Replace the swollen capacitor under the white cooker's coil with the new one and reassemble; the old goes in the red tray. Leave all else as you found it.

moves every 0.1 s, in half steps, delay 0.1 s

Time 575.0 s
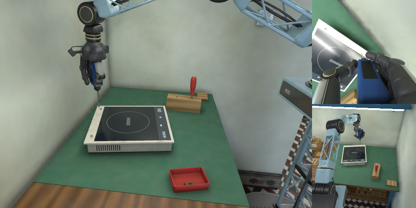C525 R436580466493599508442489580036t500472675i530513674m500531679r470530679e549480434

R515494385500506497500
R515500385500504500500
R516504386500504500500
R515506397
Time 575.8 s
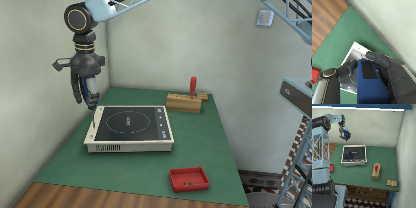C525 R441582427494599509445489583036t500472675i530513674m500531679r470530679e554474412

hold
hold
hold
hold
R493500495
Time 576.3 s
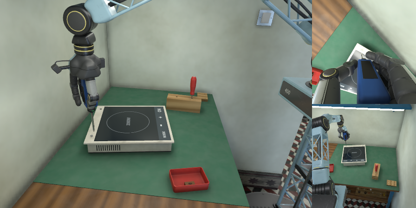C525 R441583426494599508445490583036t500472675i530513674m500531679r470530679e554474411

R485502492
R489504494501500501500
R496502498
R500502500
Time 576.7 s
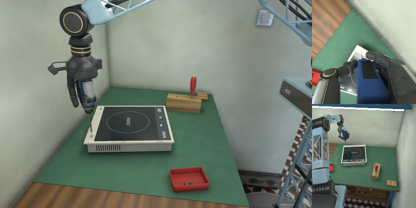C525 R439584425493599509445489583036t500472675i530513674m500531679r470530679e553476411

R500508500
R500510500
R501506499
R503506500
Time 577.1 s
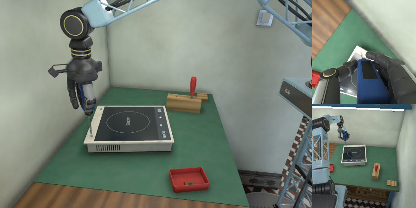C525 R439586425493599509445489583036t500472675i530513674m500531679r470530679e552477411

R501510501
R500510500
R500510500
R500512500
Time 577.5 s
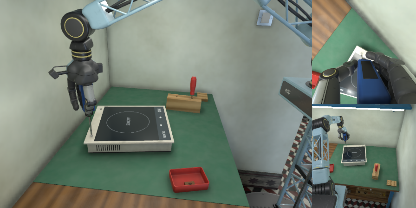C525 R439587425493599509445489583036t500472675i530513674m500531679r470530679e552478411

hold
hold
hold
hold
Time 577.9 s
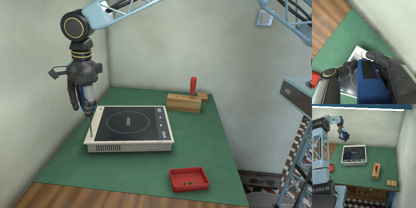C525 R439587424493599509445489583036t500472675i530513674m500531679r470530679e552478411

R501512501
R501514501
R501516501
hold
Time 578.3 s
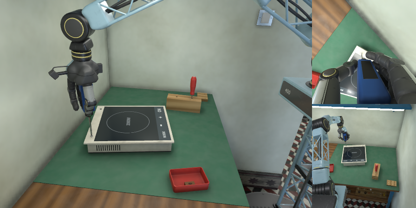C525 R439587425493599509445489583036t500473675i530513674m500531679r470530679e552478411

R500516500
hold
R501518501
hold
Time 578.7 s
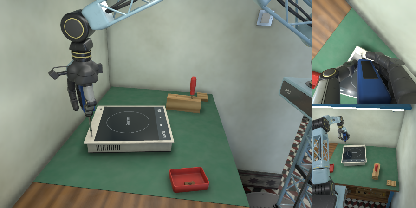C525 R439587424493599509445489583036t500473675i530513674m500531679r470530679e552478411

hold
hold
hold
R500518500
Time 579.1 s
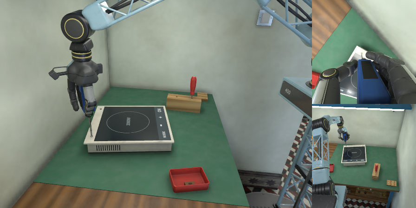C525 R439587425493599509445489583036t500473675i530513674m500531679r470530679e552478411

hold
hold
hold
R501518501
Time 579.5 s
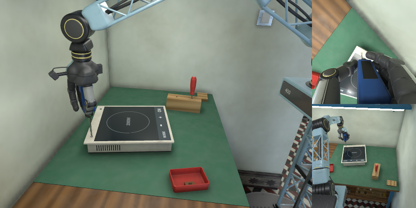C525 R439587424493599509445489583036t500473675i530513674m500531679r470530679e551478411

hold
hold
hold
R500518500
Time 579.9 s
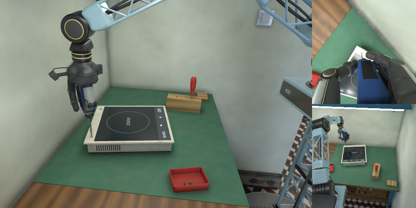C525 R439588425493599509445489583036t500473675i530513674m500531679r470530679e551478411

hold
hold
hold
hold
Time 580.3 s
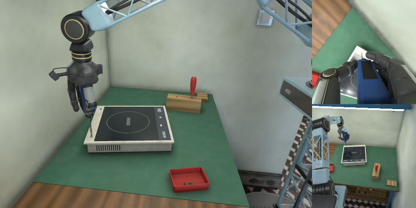C525 R439588425493599509444489582036t500473675i530513674m500531679r470530679e551478411

hold
hold
hold
hold
hold
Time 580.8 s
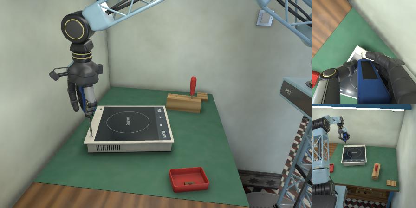C525 R439588424494599509443489582036t500473675i530513674m500531679r470530679e551478411

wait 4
R501510501
R501504501
R500502500499498501500
R500500500499494501500
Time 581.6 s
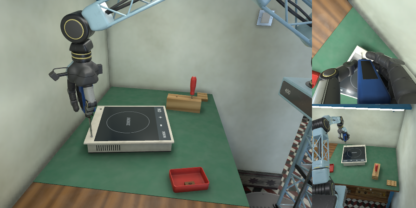C525 R439588424494599509443489582036t500473675i530513674m500531679r470530679e552478411

R501496501
R500492500
R500482500
R500474500500500500500
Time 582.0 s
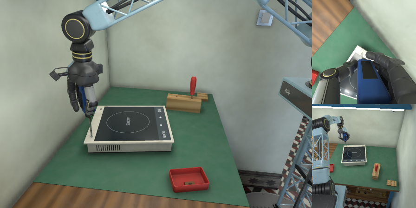C525 R439587424493599508441490580036t500472675i530513674m500531679r470530679e552477411

R500472500
hold
hold
hold
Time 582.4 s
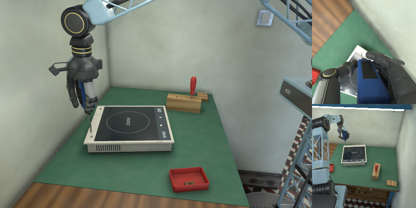C525 R439584424493599508441489580036t500473675i530513674m500531679r470530679e553476412

hold
R501498501
R503498503
hold
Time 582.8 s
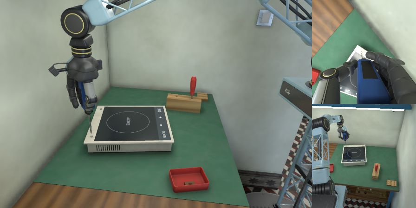C525 R439584425493599508441489580036t500473675i530513674m500531679r470530679e553476412

hold
hold
R500490500
R506482500
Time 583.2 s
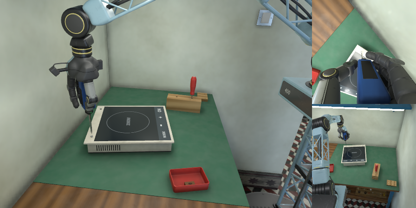C525 R439583425493599508441489580036t500473675i530513674m500531679r470530679e553475412

R528484501500504500500
R556494503500510500500
R583496514500514500500
R601496528501518499500
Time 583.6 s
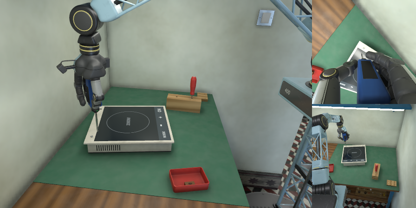C525 R453582427493599508448489585036t500473675i530513674m500531679r470530679e560465410

R602496548501520499500
R594496563501520499500
R582496579501518499500
R572498592501518499500
